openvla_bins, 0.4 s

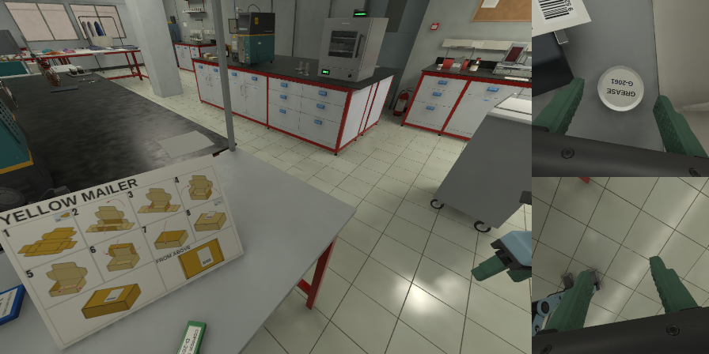R 451 188 399, 0 71 71, 100 2 -2, 60. L -479 165 603, 62 45 64, 36 56 -74, 73. Base. Camera 1392, 0 -80 -60

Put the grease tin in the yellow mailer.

128 128 128 128 128 128 138 144 141 145 128 128 128 169 128 128 128
